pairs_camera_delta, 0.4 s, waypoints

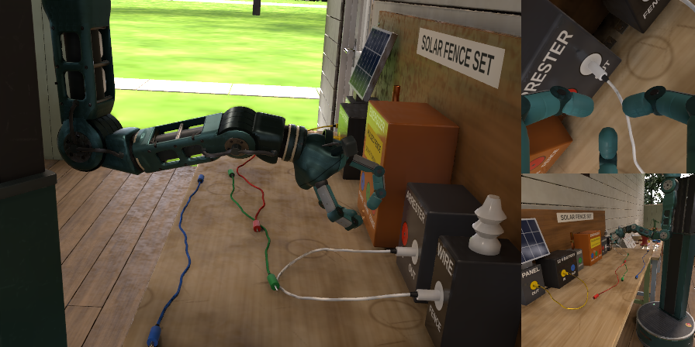R 166 71 892, 62 78 11, -78 62 6, 30, tips 0 -24 137, 20 12 137, -20 12 136. Base. Camera 469, 5 -95 -32

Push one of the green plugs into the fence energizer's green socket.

position x=-52 y=-7 z=+21 rotation rx=-25.7 ry=-11.4 rz=+6.4 grip=+1 thumb thumb_x=+0 thumb_y=+0 thumb_z=+0 index index_x=+0 index_y=+0 index_z=+0 middle middle_x=+0 middle_y=+0 middle_z=+0 | base forward=+0 left=+0 turn_left=+0.0
